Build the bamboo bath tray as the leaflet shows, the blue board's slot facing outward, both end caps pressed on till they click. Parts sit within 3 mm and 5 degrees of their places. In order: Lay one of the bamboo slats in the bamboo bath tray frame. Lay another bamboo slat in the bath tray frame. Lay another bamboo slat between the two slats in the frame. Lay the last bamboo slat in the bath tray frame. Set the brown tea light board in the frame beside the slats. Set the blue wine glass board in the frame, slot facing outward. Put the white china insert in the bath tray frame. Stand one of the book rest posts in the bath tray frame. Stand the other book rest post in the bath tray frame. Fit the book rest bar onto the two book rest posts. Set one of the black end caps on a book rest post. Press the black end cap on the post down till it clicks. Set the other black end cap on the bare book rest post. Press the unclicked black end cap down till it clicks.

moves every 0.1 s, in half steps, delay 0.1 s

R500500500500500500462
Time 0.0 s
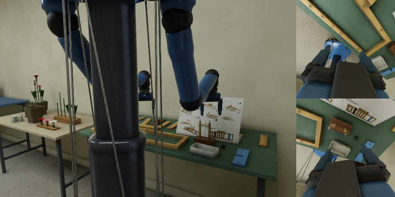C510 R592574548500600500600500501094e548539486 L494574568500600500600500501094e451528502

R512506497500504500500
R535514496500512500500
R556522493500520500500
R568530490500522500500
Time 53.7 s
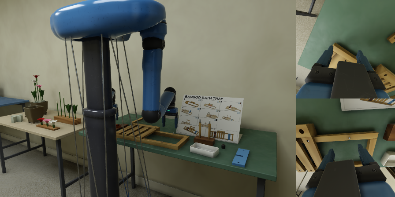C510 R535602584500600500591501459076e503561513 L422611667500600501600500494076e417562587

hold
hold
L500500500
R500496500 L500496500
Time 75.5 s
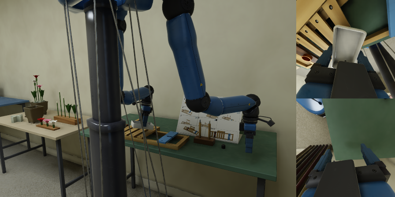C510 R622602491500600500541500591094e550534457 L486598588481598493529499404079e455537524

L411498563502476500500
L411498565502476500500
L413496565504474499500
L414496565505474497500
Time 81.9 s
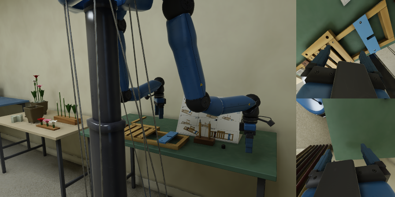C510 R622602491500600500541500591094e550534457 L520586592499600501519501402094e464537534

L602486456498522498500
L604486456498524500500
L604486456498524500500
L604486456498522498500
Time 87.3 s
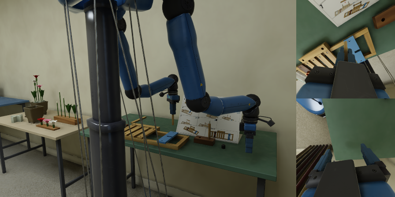C510 R622602491500600500541500591094e550534457 L538582594500600500534500406013e477534544

L413502561500464500500
L411502561500464500500
L412502559502464502500
L413504559502466502500
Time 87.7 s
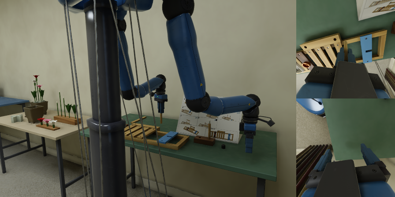C510 R622602491500600500541500591094e550534457 L519582607501600499558499418013e471535545

L413506561500466502500
L413506561500464500500
L413506561502464500500
L413506561502464502500
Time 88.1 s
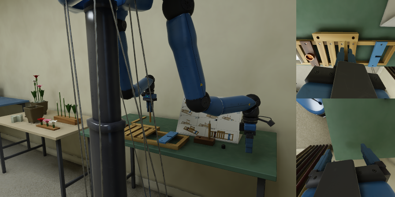C510 R622602491500600500541500591094e550534457 L500584621500600499577499437013e467535548

L413506559500464502500
L418508556500466500500
L432512548502470500500
L448514536502476502500
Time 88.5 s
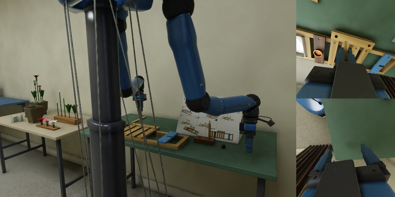C510 R622602491500600500541500591094e550534457 L481585633501600499591499460013e464533556

L468510523502484502500
hold
L500498502500498500500
hold
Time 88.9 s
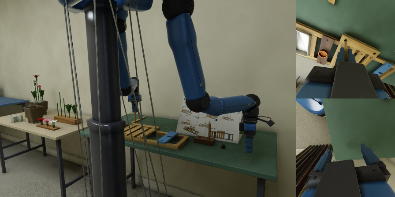C510 R621602491500600500541500591094e550534457 L473588639500600500596500472013e463532560

hold
L498514500502500500500
L498528500
L500530498
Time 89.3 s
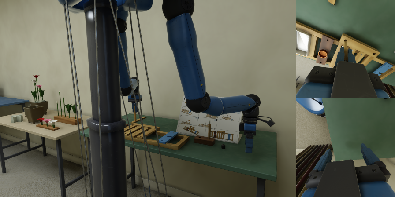C510 R622602491500600500541500591094e550534457 L473589639500600500596500472013e463532560

L500524500502500498500
L500524500
L500524500
L500524500
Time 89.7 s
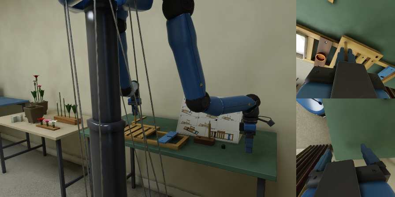C510 R622602491500600500541500591094e550534457 L473595639500600501596500472013e463532559

L500524500
L500522500
L500518500
L500510500
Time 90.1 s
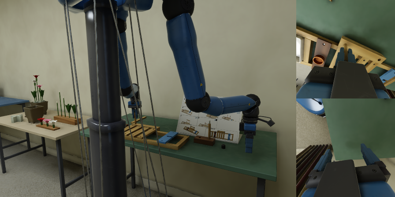C510 R622602491500600500541500591094e550534457 L473600639500600501596500472013e463532560

hold
hold
R500500500500500500460 L500502500500500500523
R500500500500500500460
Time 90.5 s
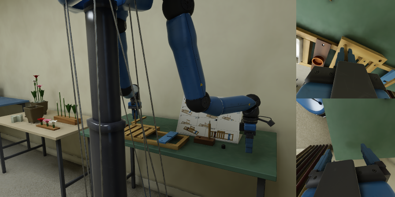C510 R622602491500600500541500591094e550534457 L473601639500600501596500472013e463532560

R500500500500500500460
hold
R500498500500500500460
R500498500500500500460
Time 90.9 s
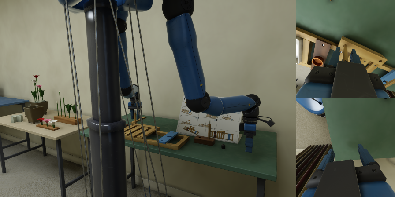C510 R622602491500600500541500591070e550534457 L473602639500600501596500472036e463532560

R500500500500500500473
hold
hold
hold
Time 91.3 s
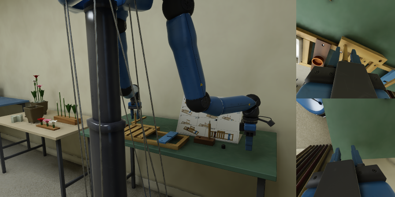C510 R622602491500600500541500591035e550534457 L473602639500600501596500472036e463532560

R500482500 L500484500
R500454500 L500456500
R498428500 L500428498
R498414500 L498410498
